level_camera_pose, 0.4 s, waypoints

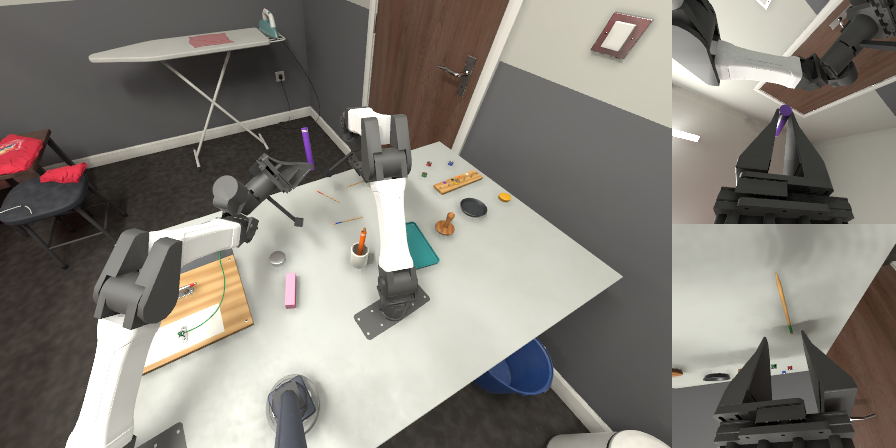R 98 610 741, 44 87 24, -47 0 88, 44. L -71 415 541, 73 -41 55, -35 46 81, 14. Camera 642, 0 76 65, 100 0 0
R524653435544587524453500588044 L482604385573459555465546581014

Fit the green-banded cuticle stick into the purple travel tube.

R525653436544586524453499589022 L482604385573459555465546581010
